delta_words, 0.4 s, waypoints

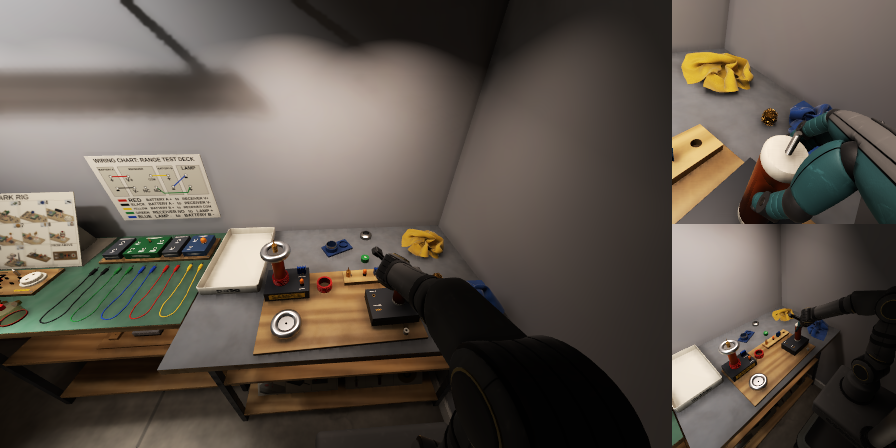R 200 518 455, -11 91 40, 96 -1 30, 40, tips 13 14 105, 18 66 105, 3 67 106. Base. Head -3 34. Camera 1512, 0 56 83, 100 0 0

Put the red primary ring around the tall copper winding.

R right 1 near 1 open 16t500490500i500508500m500506500 B500500500 E499500
